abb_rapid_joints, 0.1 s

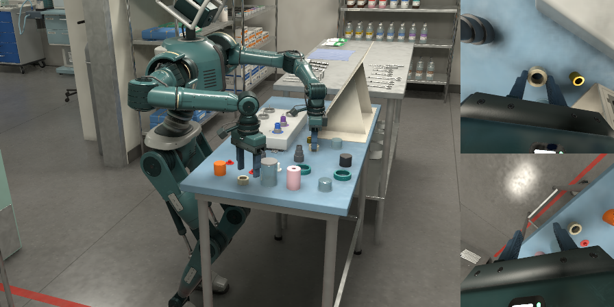R joints 118 77 -122 103 -85 84 145, 412 -418 107, 0 0 -100, -87 50 0, 63. L joints 84 17 -96 78 -94 82 -103, 506 49 26, -1 0 -100, -26 97 1, 38. Torso joints 381. Base. Camera 888 -1693 728, -36 85 -38, 93 38 -3
T_ROB_R: MoveAbsJ [117.9,76.5,-122.5,103.5,-84.8,83.6,144.7], vmax, fine, tool0;
T_ROB_R: g_MoveTo 62.6;
T_ROB_L: MoveAbsJ [83.8,16.9,-95.8,78.1,-94.0,81.8,-103.3], vmax, fine, tool0;
T_ROB_L: g_MoveTo 38.1;
Set_torso [380.7];
Set_base [0.0,0.0,0.0];

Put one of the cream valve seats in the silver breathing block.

T_ROB_L: MoveAbsJ [86.3,20.5,-94.6,84.5,-92.6,83.9,-101.6], vmax, fine, tool0;
T_ROB_L: g_MoveTo 33.7;
Set_base [-0.1,0.1,0.0];
